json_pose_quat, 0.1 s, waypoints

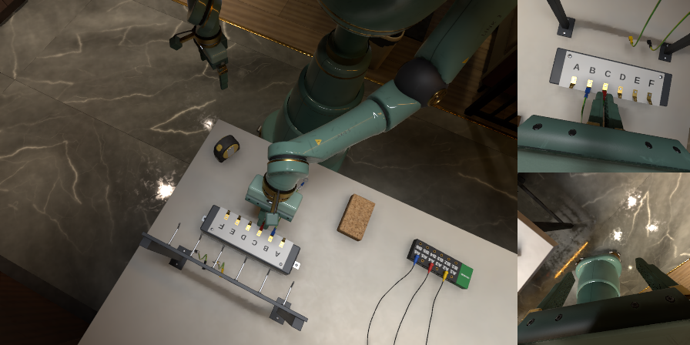R 390 -132 74, 0 0 -100, 0 -100 0, 110. L 504 327 86, 34 22 -91, 53 -85 -1, 4. Base. Camera 610 431 802, -21 -29 -93, -85 53 3
{"right": {"position": [0.390, -0.132, 0.074], "rotation": [0.000, 1.000, 0.000, -0.001], "gripper": 0.110}, "left": {"position": [0.504, 0.327, 0.086], "rotation": [0.062, -0.941, -0.266, -0.200], "gripper": 0.004}, "base": [0.000, 0.000, 0.000]}

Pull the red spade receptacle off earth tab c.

{"right": {"position": [0.390, -0.131, 0.073]}, "left": {"position": [0.501, 0.324, 0.091], "rotation": [0.064, -0.940, -0.263, -0.206], "gripper": 0.000}}
